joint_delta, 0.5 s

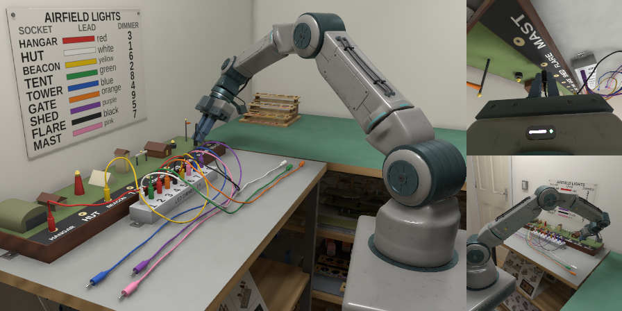R joints 39 47 2 68 38 73 -110, 635 -277 77, 32 52 -79, -85 53 0, 11. Torso joints 390. Base. Camera 138 847 426, 31 -90 -31, -94 -33 0

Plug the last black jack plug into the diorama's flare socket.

R500510502505501488492489 B500500500
